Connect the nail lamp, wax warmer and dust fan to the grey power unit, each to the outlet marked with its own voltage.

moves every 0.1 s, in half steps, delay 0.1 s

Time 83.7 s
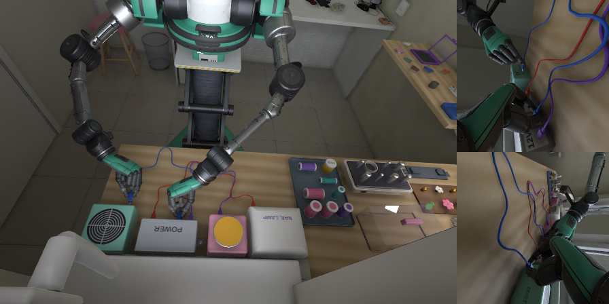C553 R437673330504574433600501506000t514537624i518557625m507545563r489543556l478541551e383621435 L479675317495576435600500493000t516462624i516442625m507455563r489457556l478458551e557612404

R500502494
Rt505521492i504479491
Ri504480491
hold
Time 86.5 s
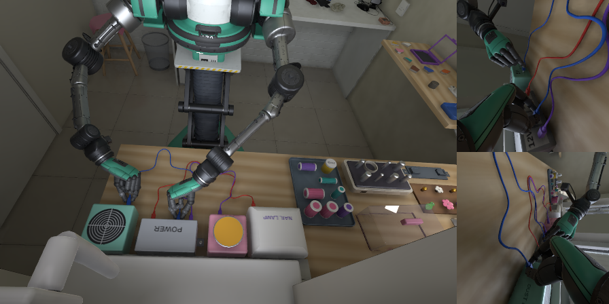C553 R437674327504574433600501506000t515536624i516557625m507545563r489543556l478541551e385622433 L479675316496576435600500494000t515462624i516441625m507455563r489457556l478458551e557612404

R500498492
hold
hold
hold
R502500496496508500500t504530486i505472486
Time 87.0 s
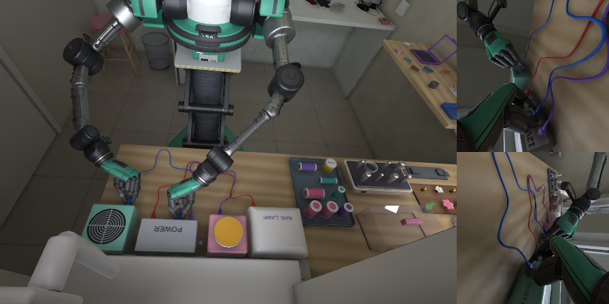C553 R437674326504574433600501507000t516536624i516557625m507545563r489543556l478541551e386622432 L479675316496576435600500494000t515462624i516442625m507455563r489457556l478458551e557612404

R504502496494512500500t504532484i506470484
R502502494494510500500
R500500490496508500500
R498500488
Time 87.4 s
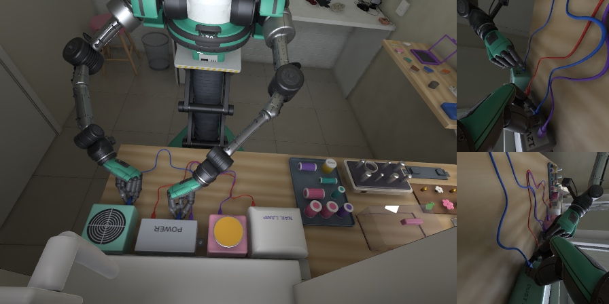C553 R438674326500573431600501501000t517537624i516557625m507545563r489543556l478541551e386622433 L479675316496576435600500494000t515462624i516442625m507455563r489457556l478458551e557612404

R498498486e504496490 Lt504471486
R497498482t503531485e506496490 L496500504
R495500482
R493498482
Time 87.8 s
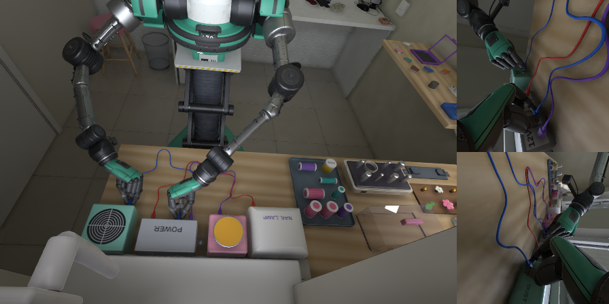C553 R438674325499572431600501499000t518537624i516557625m507545563r489543556l478541551e386622432 L479675316496576435600500494000t514462624i516442625m507455563r489457556l478458551e556612404

hold
hold
hold
R492498488500496500500
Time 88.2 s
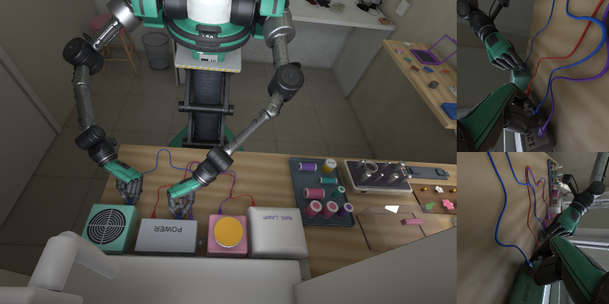C553 R438674324499573431600501500000t520537624i516557625m507545563r489543556l478541551e386622432 L479675316496576435600500494000t514462624i516442625m507455563r489457556l478458551e556612404

R490498490502490500500
R490498490506488502500
R492498494506488502500
R494498494504492500500 Lt505471486
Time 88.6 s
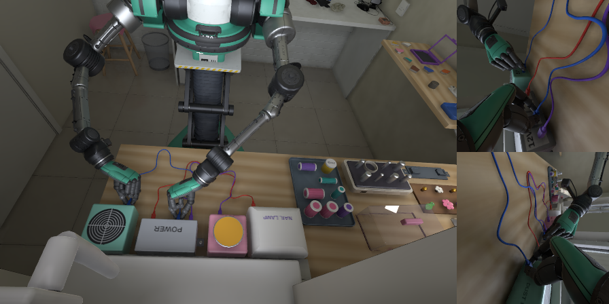C553 R437674324504575434600501507000t519537624i516557625m507545563r489543556l478541551e387622430 L479675316496576435600500494000t515462624i516442625m507455563r489457556l478458551e557612404

R496498492
R496498488
R496500486
hold
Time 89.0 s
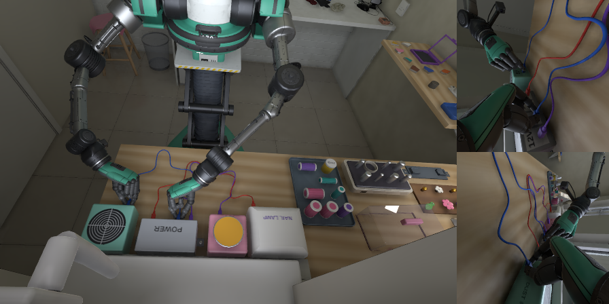C553 R437674323506576435599500510000t519537624i516557625m507545563r489543556l478541551e389622428 L479675316496576435600500494000t515462624i516442625m507455563r489457556l478458551e557612404

hold
R496500496
R498500502
R500500506
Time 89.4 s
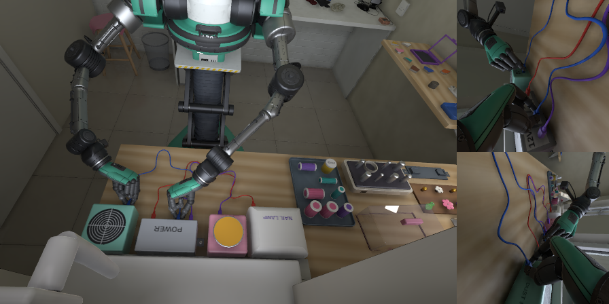C553 R437674324506576435599501510000t519537624i516557625m507545563r489543556l478541551e389622429 L479675316496576435600500494000t515462624i516442625m507455563r489457556l478458551e556612404

R500500510
hold
hold
R500500506
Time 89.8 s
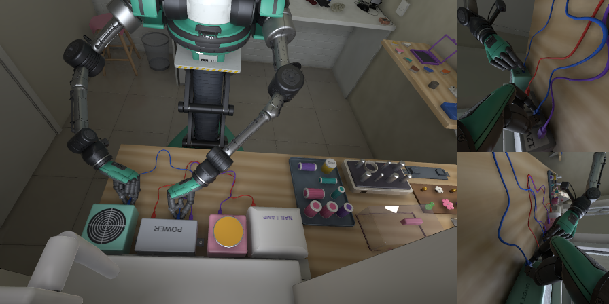C553 R437674324506575434600501509000t518537624i516557625m507545563r489543556l478541551e388622430 L479675316496576435600500494000t515462624i516442625m507455563r489457556l478458551e557612404

hold
R500500504 L498498502
R500500496 L500498494
R502500488t502524490i505476489 L500498488t504477490i505525488
Rt500508497i501491497 Lt500492497i501509497
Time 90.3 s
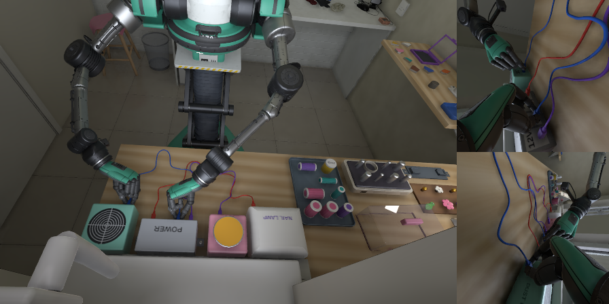C553 R437674324506575435600501509000t518537624i516557625m507545563r489543556l478541551e388622429 L478675315496576435600500493000t516462624i516442625m507455563r489457556l478458551e556612404

R500500494t499499500i500501500 L500500494t498500500i500499500
R498502500t499499500i500501500 L502502498t498501500i500499500e504490498
R498500504t499498500i500502500 L502500502t498501500i500498500e506490498
R500498506t500498500i500502500 L500498504t499502500i500498500
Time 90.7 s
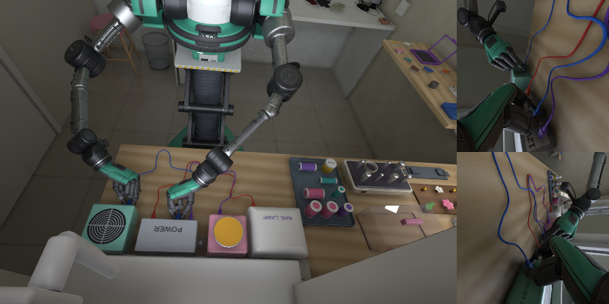C553 R437674324506575435600501510002t519535624i516560626m507545563r489543556l478541551e389622429 L478675315496576435600500493002t516464624i516439625m507455563r489457556l478458551e555612404

R500496508t499494500i499505500m500500502r500499501l500499501 L500494506t499507500i500495500m500500502r500501501l500501501
R500486510t498493500i499507499m500501504r500500503l501498503 L500484510t499509500i499494500m500499504r501503503
R498474514i499504500m500500505r500500504l501498505 L502474514t500507500i500496500m500501505r500502506l500501504
R497466524t498497500i500502500m500498508r500499503l501499503 L503468524t500503500i499499500m500502508r500501504l501502505
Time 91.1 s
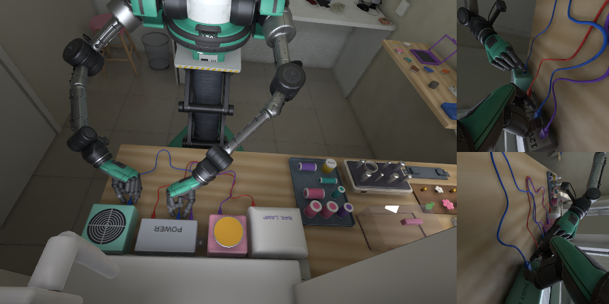C553 R437672325506575435600501509011t517529624i515565625m507545565r490542558l478540553e387621430 L478673317496576435600500493012t515471624i515434625m507454566r490459558l478459552e557610403

R493464538m500498506r501497504l500500502 L507464538r500500503l501501506
R480456557m500500503r501498504l500500502e448466546 L520454557r500500502l501500503
R466450571t499500500m500500502r500499505e438452560 L534448571m500500502r500500502l500500503
R453450578m499500502 L549450578m500500502r500500502
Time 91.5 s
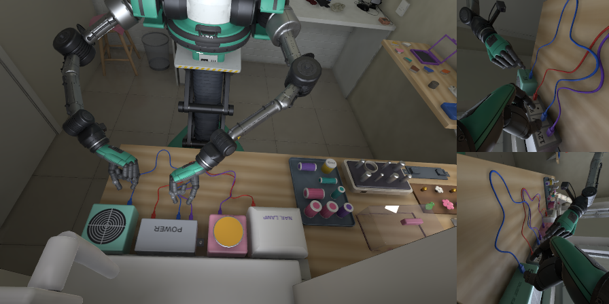C553 R434663335505575434600501509013t516527624i515567625m507544572r490540563l478539556e379616437 L481665326496576435600500493013t515473624i515434625m507457572r490460562l478460557e568604404

R444456574l501500502 L557456578r500500502
R446464564 L552466566r500500502l501500501
R456474552m500500501 L544474551r500500502
R467482533l500500501 L531482535
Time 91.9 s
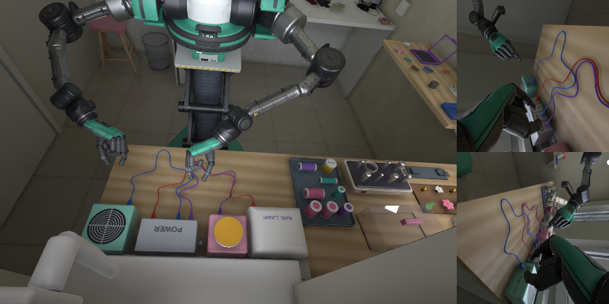C553 R424655350505575434600501509013t515527624i515567625m506543573r490540566l479539558e368605451 L492656341495576435600500493013t515473624i515434625m507457574r490460565l479461559e586600411

R479488521l500500501 L521488521
R488494510 L510496510
hold
hold
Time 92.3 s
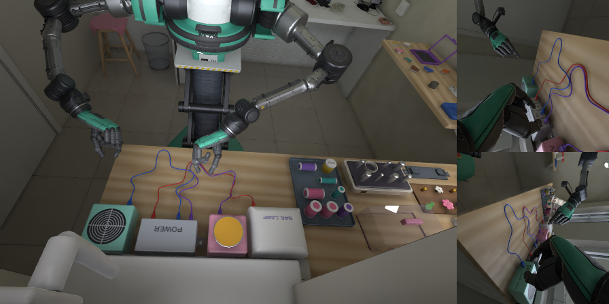C553 R420652354506575434600501509012t515527624i515567625m506543574r490540566l479539559e365598457 L496654345495576435600500493013t515473624i515434625m507457574r490460566l479461559e592598415

hold
hold
hold
hold
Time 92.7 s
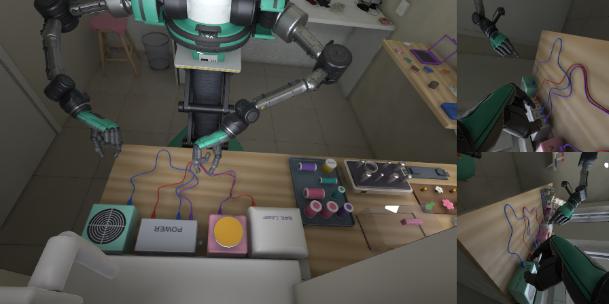C553 R420653354506575434600501510012t515527624i515567625m506543574r490540566l479539559e365598457 L496654345496576435600500493013t515473624i515434625m507457574r490460566l479461559e592598415

hold
hold
hold
hold
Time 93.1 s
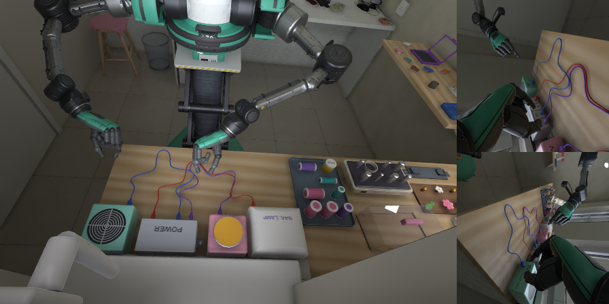C553 R420653354506575434600501510012t515527624i515567625m506543574r490540566l479539559e365598457 L496654345496576435600500493013t515473624i515434625m507457574r490460566l479461559e592598415

done
